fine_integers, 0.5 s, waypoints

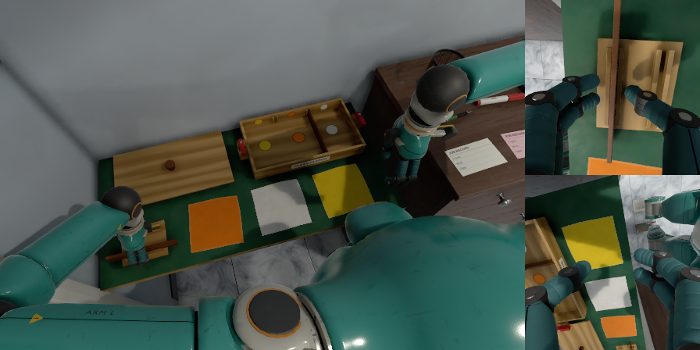R 285 -113 219, 0 0 -100, -98 17 0, 45, tips 0 -32 145, 12 31 146, -12 31 146. L 320 504 38, -5 22 -97, 100 -1 -5, 26, tips 0 22 146, 12 -22 147, -12 -21 147. Base. Camera 20 238 814, 47 -11 -87, -27 -96 -3
28508,-11279,21876,-20167,24040,14,4546,0,-3202,14533,1151,3054,14644,-1152,3054,14644,31985,50420,3833,-20961,-20689,-1764,2642,0,2209,14570,1152,-2154,14680,-1151,-2132,14676,0,0,0

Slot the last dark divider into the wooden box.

28518,-11285,21869,-20166,24036,6,4598,0,-3168,14541,1152,3089,14650,-1152,3089,14650,32007,50413,3895,-20976,-20687,-1777,993,0,1280,14573,1152,-1256,14687,-1151,-1233,14684,-20,0,0
